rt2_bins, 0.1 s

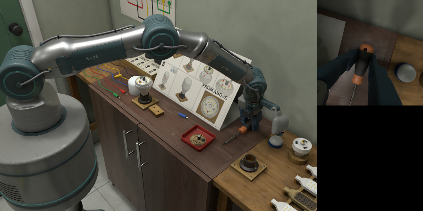R 519 -607 16, 23 -10 -97, -39 -92 0, 32. Base. Camera -466 -731 863, 69 39 -62, 46 -88 -4

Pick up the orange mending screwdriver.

0 128 128 132 128 128 128 177 128 128 128
